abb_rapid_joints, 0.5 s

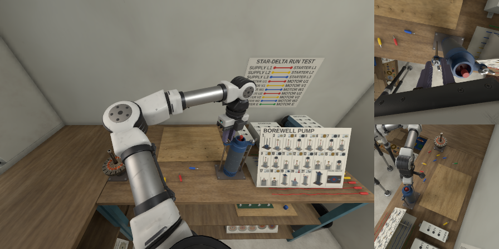R joints -51 111 78 108 67 95 -98, 685 -54 253, 0 1 -100, 61 -79 -1, 20. Torso joints 637. Base. Camera 255 21 623, 78 19 -59, 24 -97 0
MoveAbsJ [-50.9,110.9,77.6,107.6,66.8,95.1,-97.7], vmax, fine, tool0;
g_MoveTo 19.9;
Set_torso [636.7];
Set_base [0.0,0.0,0.0];

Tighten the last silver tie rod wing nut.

MoveAbsJ [-50.4,107.7,75.4,107.9,69.1,98.0,-72.9], vmax, fine, tool0;
g_MoveTo 13.9;
Set_base [-0.1,0.0,0.0];
